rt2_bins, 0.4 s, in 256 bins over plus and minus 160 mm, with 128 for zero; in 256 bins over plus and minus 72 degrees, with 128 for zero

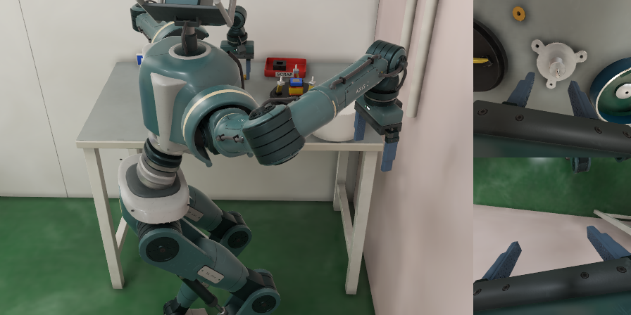R 330 -374 316, 0 0 -100, 0 100 0, 110. L 274 428 120, 1 1 -100, -94 35 0, 57. Base. Camera -213 -1224 977, 23 79 -57, 96 -29 -2

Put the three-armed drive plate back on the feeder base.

0 128 128 128 128 128 128 0 121 129 126 128 128 128 123 128 128 128
